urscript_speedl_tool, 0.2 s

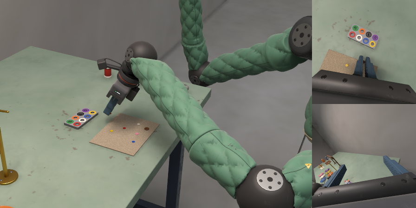R -68 316 1466, -93 18 -33, -31 16 94, 110. L -111 638 1067, -44 89 12, 27 0 96, 8. Camera 683, 2 50 87, 100 -5 0

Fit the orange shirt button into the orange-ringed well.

speedl(in_tool([-0.001, 0.001, 0.002, 0.00, 0.00, 0.00]), a=5) # right
rq_move(0) # right
speedl(in_tool([0.192, -0.050, 0.087, 0.00, 0.04, -0.04]), a=5) # left
rq_move(236) # left
